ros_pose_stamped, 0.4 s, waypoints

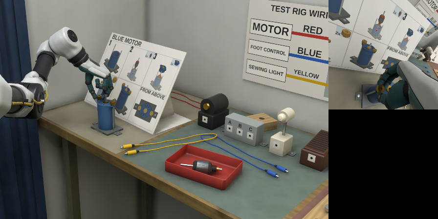R 669 -269 978, 0 1 -100, 35 -94 0, 12, tips 14 33 124, 24 60 125, 6 59 125, -10 40 59, -21 41 54. Base. Camera -664 -590 1477, 92 7 -38, 8 -100 2
pose: {position: {x: 0.6689, y: -0.2685, z: 0.9778}, orientation: {x: -0.984, y: -0.177, z: -0.002, w: 0.002}}
gripper: {position: 0.0115}
thumb: {thumb_x: 0.0138, thumb_y: 0.0329, thumb_z: 0.1240}
index: {index_x: 0.0240, index_y: 0.0600, index_z: 0.1249}
middle: {middle_x: 0.0056, middle_y: 0.0589, middle_z: 0.1251}
ring: {ring_x: -0.0096, ring_y: 0.0403, ring_z: 0.0595}
little: {little_x: -0.0213, little_y: 0.0405, little_z: 0.0537}
base: {forward: 0.0000, left: 0.0000, turn_left: 0.000}

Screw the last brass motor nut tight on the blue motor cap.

pose: {position: {x: 0.6701, y: -0.2692, z: 0.9787}, orientation: {x: -1.000, y: -0.019, z: 0.000, w: 0.002}}
gripper: {position: 0.0000}
thumb: {thumb_x: 0.0178, thumb_y: 0.0459, thumb_z: 0.1200}
index: {index_x: 0.0229, index_y: 0.0548, index_z: 0.1232}
middle: {middle_x: 0.0060, middle_y: 0.0539, middle_z: 0.1228}
ring: {ring_x: -0.0096, ring_y: 0.0415, ring_z: 0.0568}
little: {little_x: -0.0215, little_y: 0.0418, little_z: 0.0507}
base: {forward: -0.0002, left: 0.0003, turn_left: 0.000}
